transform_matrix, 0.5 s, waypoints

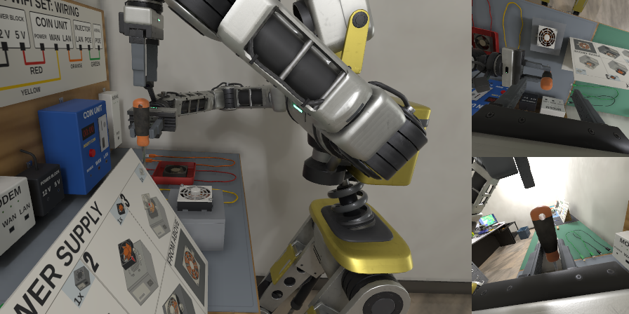R 441 -12 269, 1 100 -8, 100 -1 0, 29. L 428 1 385, 3 0 -100, 0 100 0, 90. Base. Camera 278 616 447, -6 -94 -34, -100 4 6
right matrix: 0.004 1.000 0.012 0.441 0.082 -0.012 0.997 -0.012 0.997 -0.003 -0.082 0.269; gripper: 0.029
left matrix: -1.000 0.001 0.026 0.428 0.001 1.000 0.004 0.001 -0.026 0.004 -1.000 0.385; gripper: 0.090
base: 0.000 0.000 0.000

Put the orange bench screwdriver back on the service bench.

right matrix: 0.140 0.969 0.202 0.460 0.529 -0.246 0.812 -0.049 0.837 -0.007 -0.547 0.240; gripper: 0.000
left matrix: -1.000 0.001 0.004 0.336 0.001 1.000 0.004 0.015 -0.004 0.004 -1.000 0.382
